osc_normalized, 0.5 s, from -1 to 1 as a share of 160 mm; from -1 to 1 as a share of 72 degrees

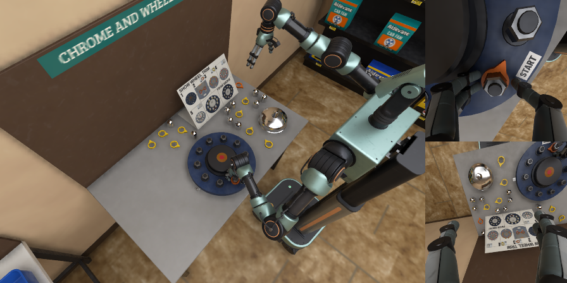R 622 -10 504, 0 0 -100, 0 100 0, 126, tips 0 -75 146, 12 74 147, -12 74 147. L 350 370 55, 0 0 -100, -89 -45 0, 52, tips 0 35 146, 12 -34 146, -12 -34 147. Base. Camera 84 779 1292, 37 -33 -87, -66 -75 0

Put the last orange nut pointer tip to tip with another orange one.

[0.000, 0.000, 0.000, 0.000, 0.000, 0.000, -1.00, 0.000, 0.000, 0.000, 0.000, 0.000, 0.000, 0.000, 0.000, 0.000, 0.002, -0.001, 0.416, 0.000, 0.000, 0.000, 0.16, 0.000, 0.000, 0.000, 0.000, 0.000, 0.000, 0.000, 0.000, 0.000, 0.000, 0.000, 0.000]
